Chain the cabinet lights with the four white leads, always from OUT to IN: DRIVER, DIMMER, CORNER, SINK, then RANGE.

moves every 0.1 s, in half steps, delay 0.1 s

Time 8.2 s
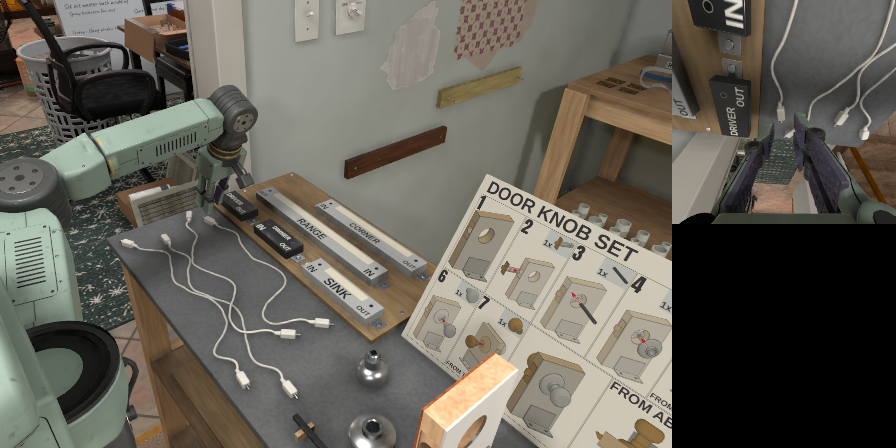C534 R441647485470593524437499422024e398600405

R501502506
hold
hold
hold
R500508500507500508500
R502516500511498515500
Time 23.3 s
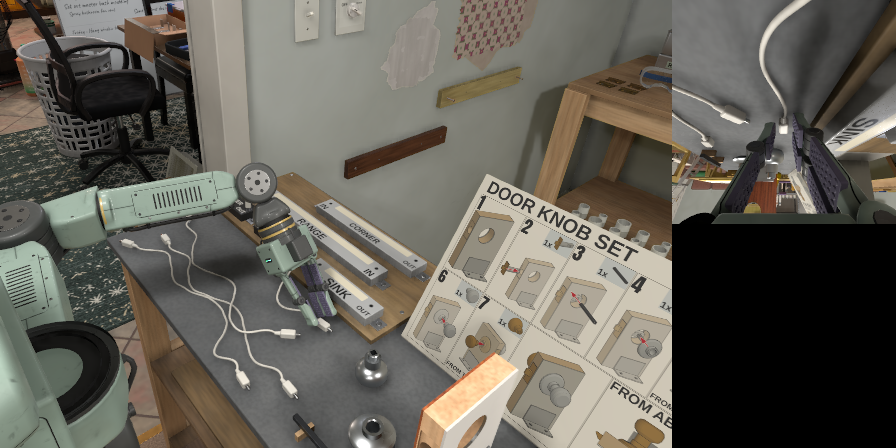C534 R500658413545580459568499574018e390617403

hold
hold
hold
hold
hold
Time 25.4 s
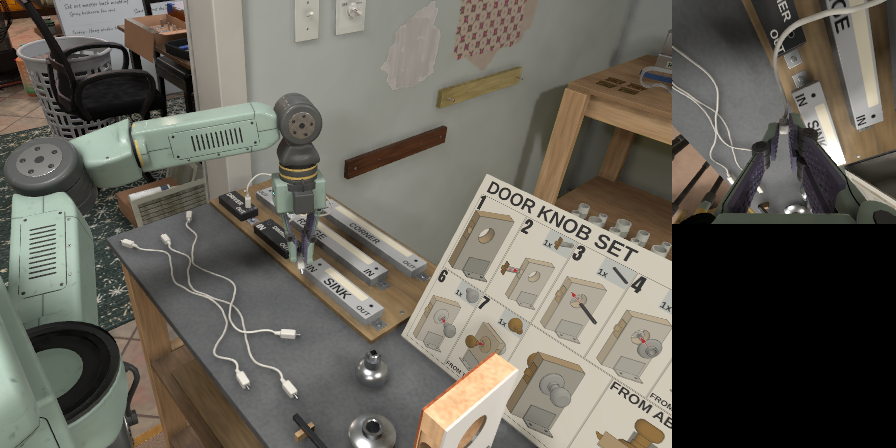C534 R491641435502600494597500524012e407593406

R479492541528528504500
R477494540528528502500
R477496540528528502500e472504488
R479498541529528500500
R479502541527526498500
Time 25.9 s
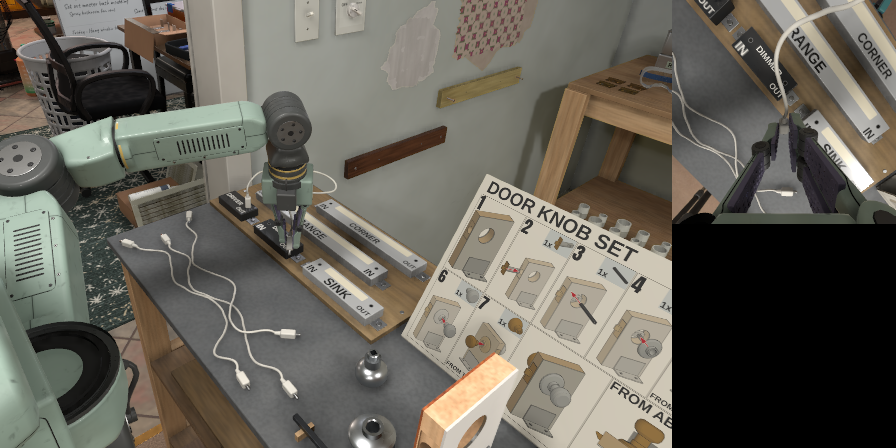C534 R486639444500599517600500500012e402590403

R477502542529528498500
R477502542528528496500
R477504540528528494500
R475504540528528492500
R475504540526528491500
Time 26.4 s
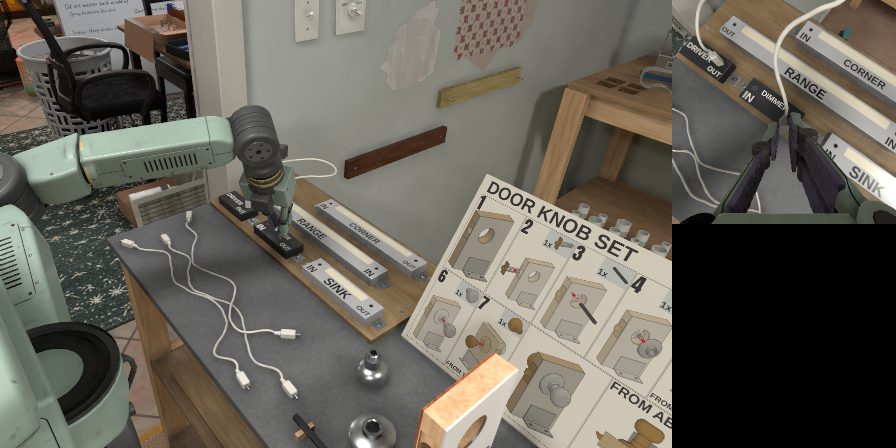C534 R481640456510591540597500475012e391595399

R474506544526528491500
R474508544525526489500
R475508542525526487500
R475508542526528485500
R478510538524528485500
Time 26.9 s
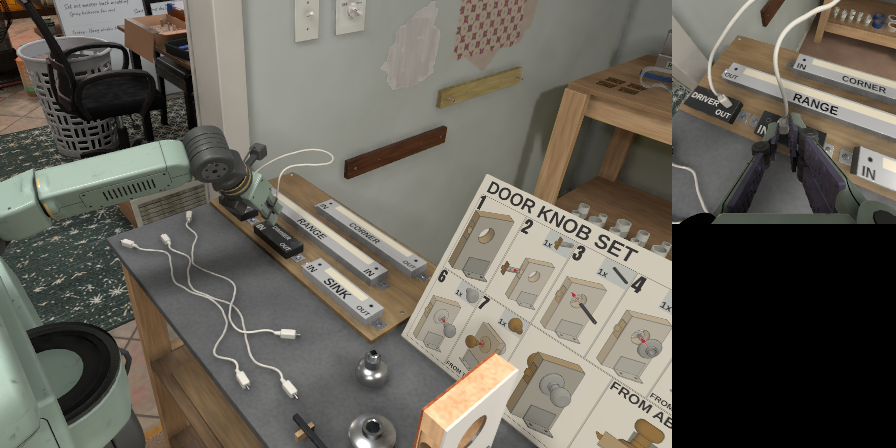C534 R473641468532576556586500450012e377608391

R481512533522526484500
R485510523519524486500
R488506516515518489500
R494504509508510491500
R499502504
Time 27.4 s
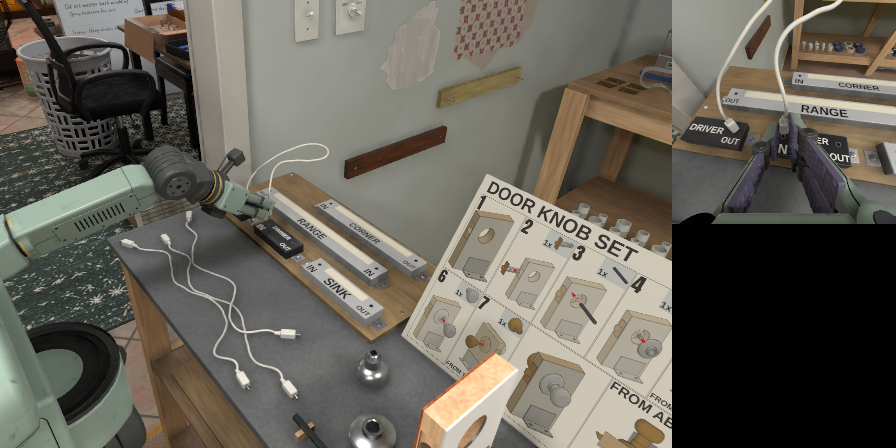C534 R469643474553561559574500433012e368625384

hold
R498500500502500500500
hold
R500500500500500500500
hold
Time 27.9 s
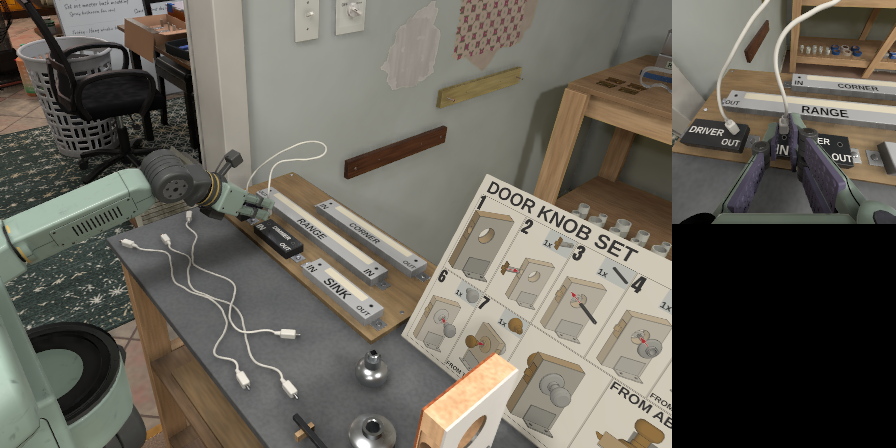C534 R469644475554560559574500433012e367627383

hold
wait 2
R500508500
R498516498
R498520498
R500518500
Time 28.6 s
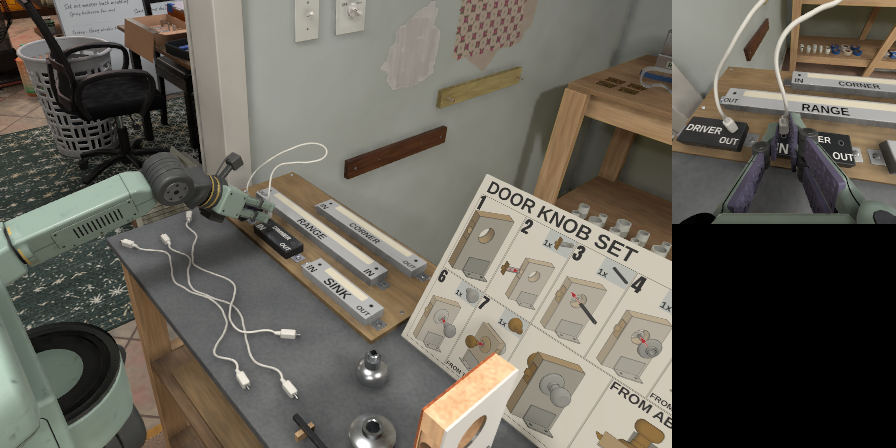C534 R469646474554560559574500433012e367627383

R502520500
R500526500
R498532500
R500538500
hold
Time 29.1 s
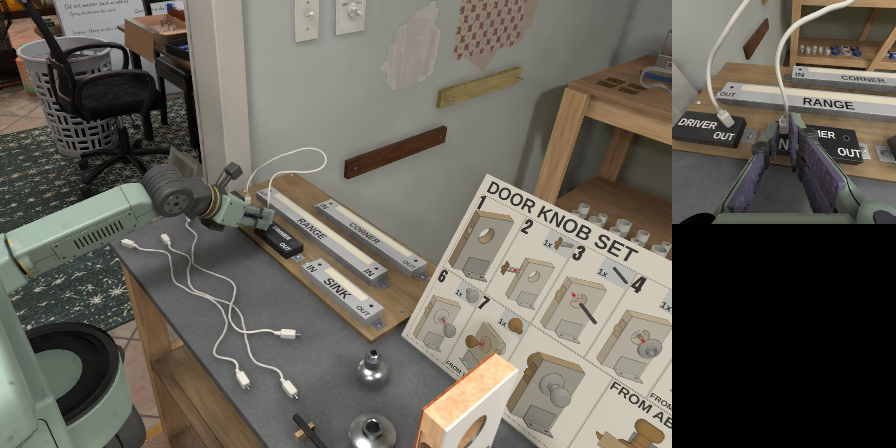C534 R469650474555559560574500433012e367631382

R502530500
hold
hold
hold
hold
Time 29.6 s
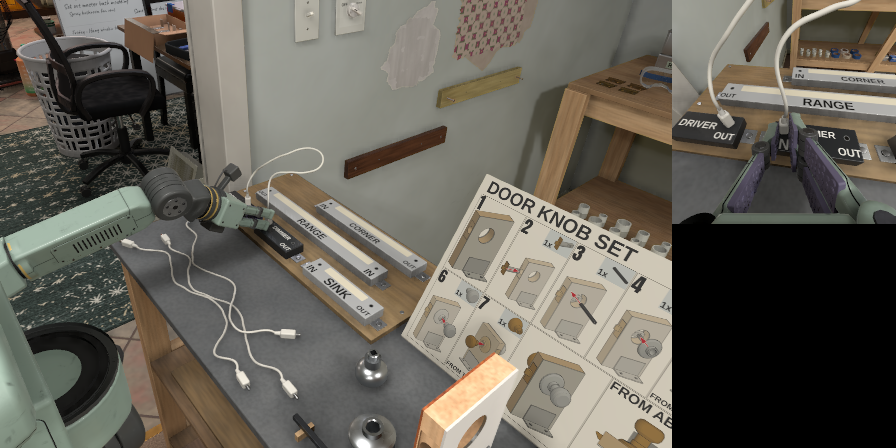C534 R469650474555557561574500433012e366632381

hold
R502516500
R502506500
R502500500
R500498500
R500496500
hold
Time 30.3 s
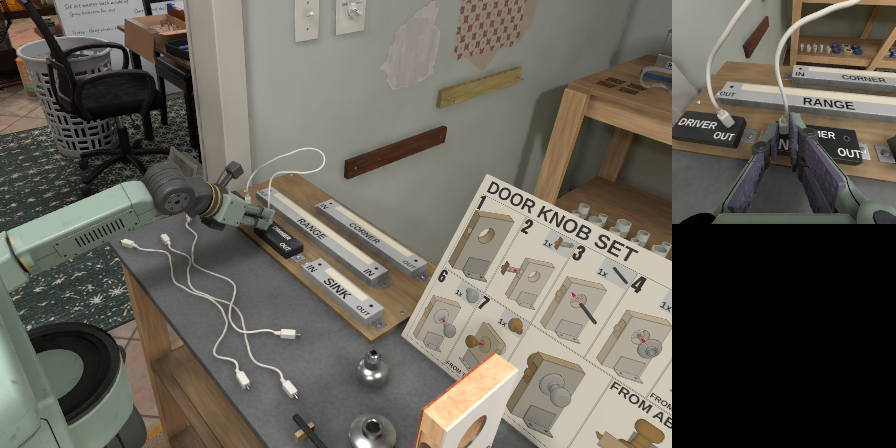C534 R469650474554560559574500433012e367630382

hold
hold
hold
R500498498500500500512
hold
hold
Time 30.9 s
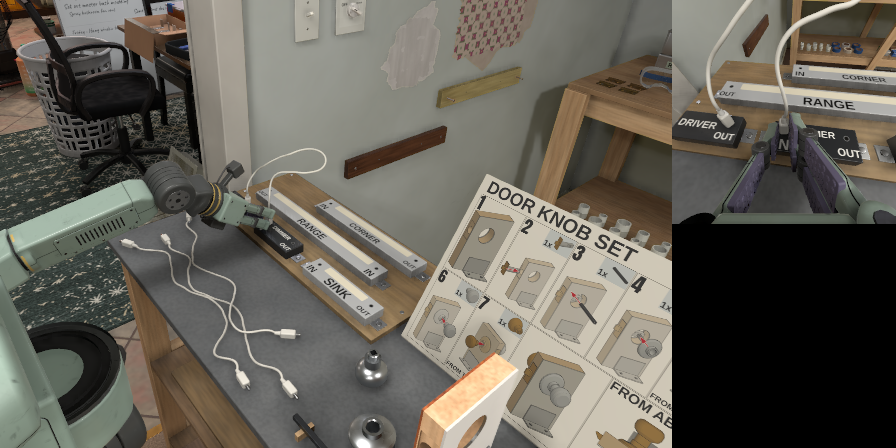C534 R469650475554560559574500433012e367630383

hold
R498500500
R495496497
R490490492500504500500
R486486487498508502500
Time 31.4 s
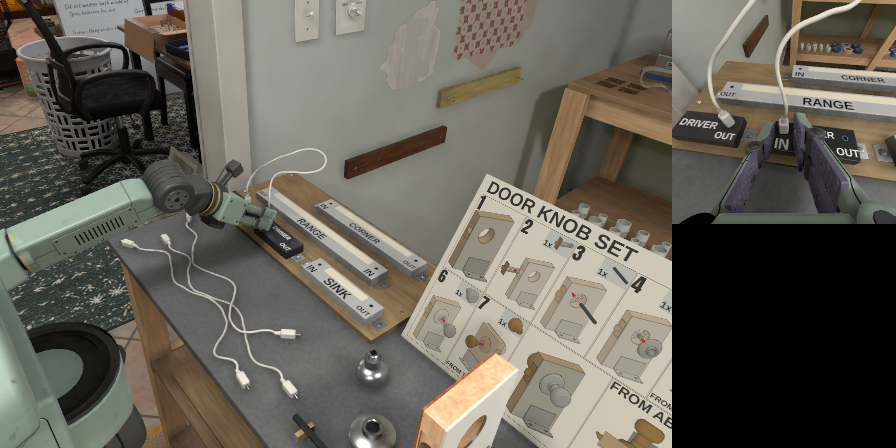C534 R469649474554560559574500433024e367630382

R483482486492514507500
R480480490489524512500
R477480493486530516500
R477480493486534516500
R478482497488534518500
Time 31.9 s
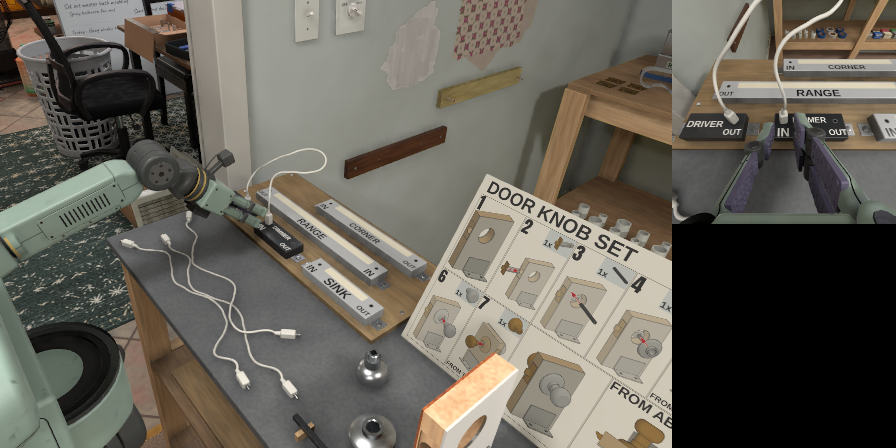C534 R464644471557568546562500422024e366625382

R477486503490534518500
R475488511490536518500
R474490515492536519500
R474494517493534521500
R476496517495532522500
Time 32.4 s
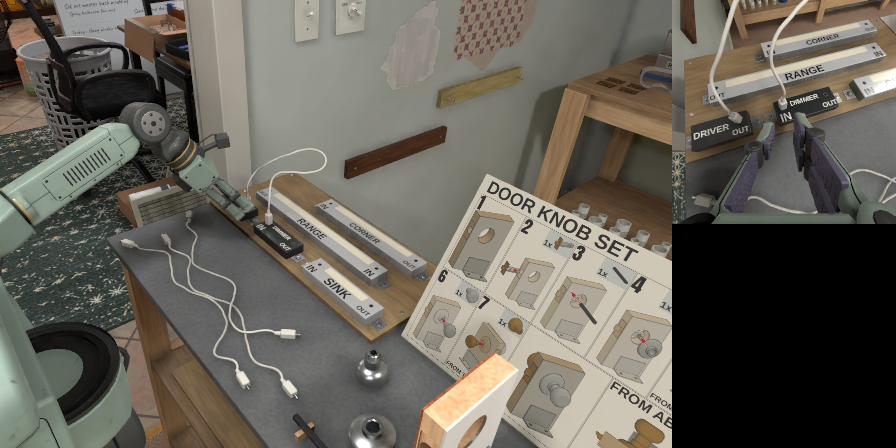C534 R458641472557579522537500407024e373619390

R476498517495532522500
R475498519497534522500
R476498517497534522500
R476498515500534520500
R476498517502534521500
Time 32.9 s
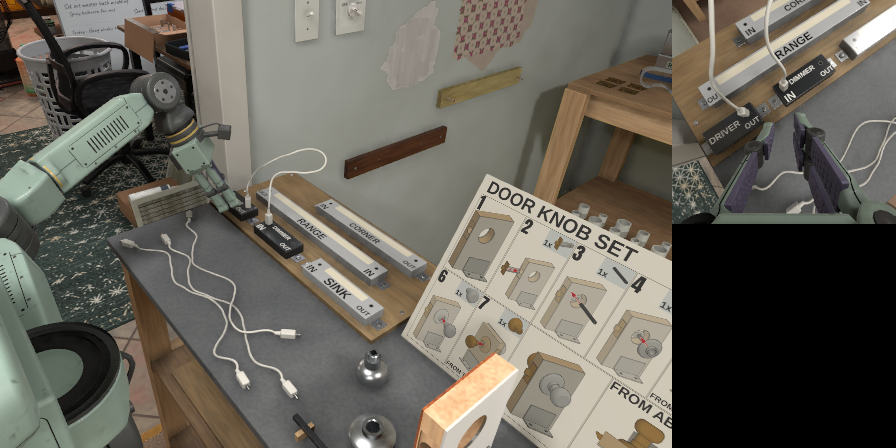C534 R452640477545589503507500400024e385611399

R476500517504532521500
R476500515503532523500
R476500515504534521500
R476500515506534522500
R476500515508534520500
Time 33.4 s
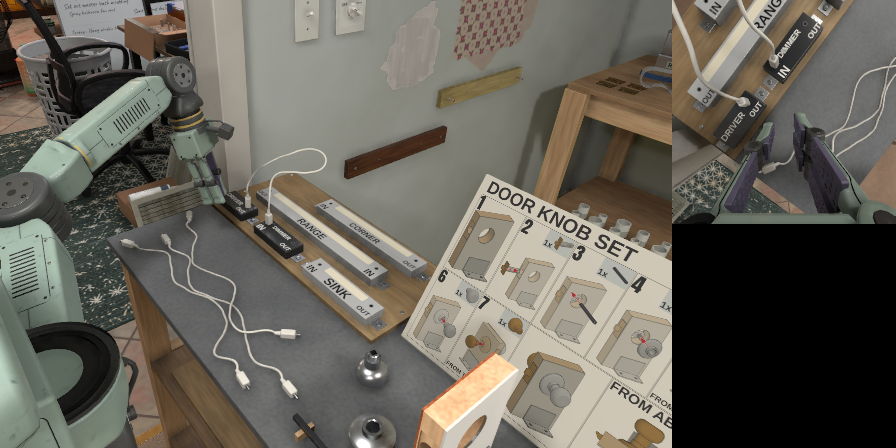C534 R445639481525597493474500403024e396605405

R477500513510534521500
R475502513510534519500
R477504513510534519500
R477506513512532519500
R477508511513534517500
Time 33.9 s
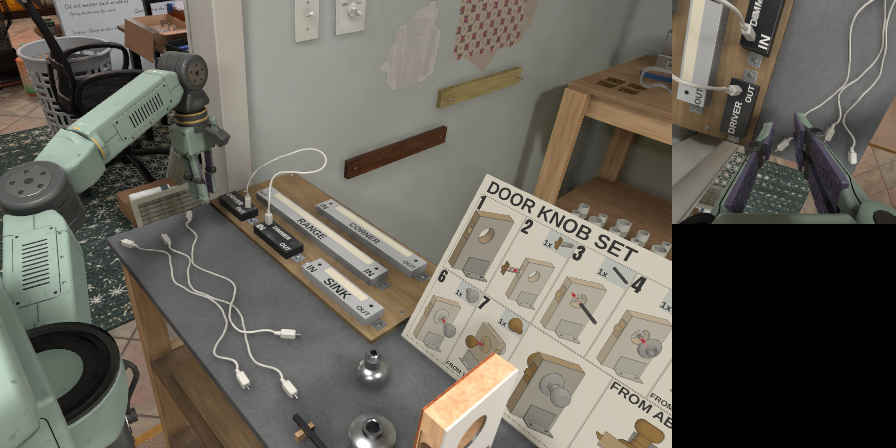C534 R439640484508600496448500415024e401602407

R475510511513534515500
R477512511515534515500
R478514510517534516500
R480518508517534514500
R480520508516534512500
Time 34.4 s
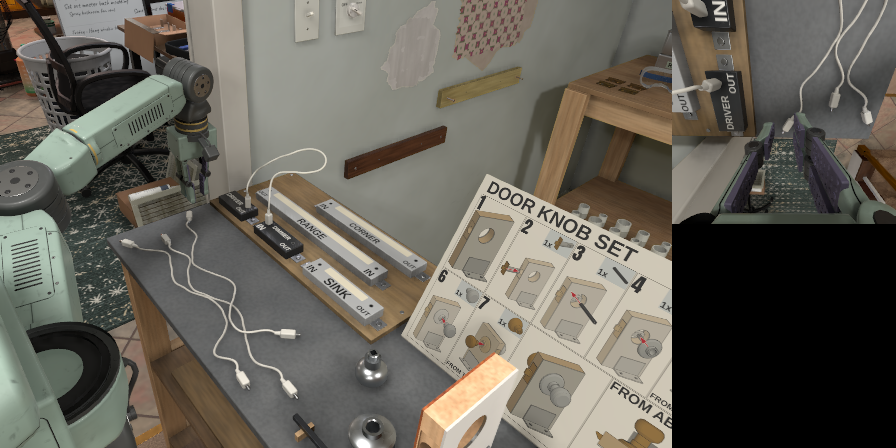C534 R432642488492599510422500437024e396601404

R482522506516534510500
R485522505519534508500
R487520503519532508500
R489516502519530506500
R492512500515526505500
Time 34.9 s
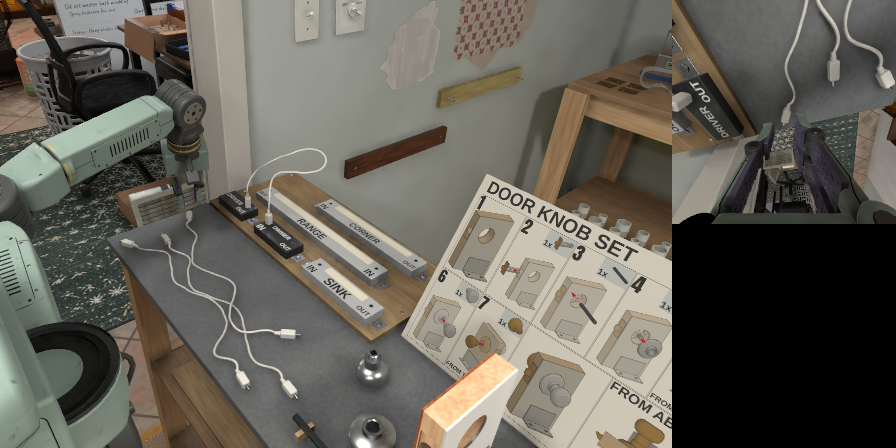C534 R428648489488595529407500463024e385603398

R496508501510518502500
R500504502504508501500
R500502500502502500500
hold
hold
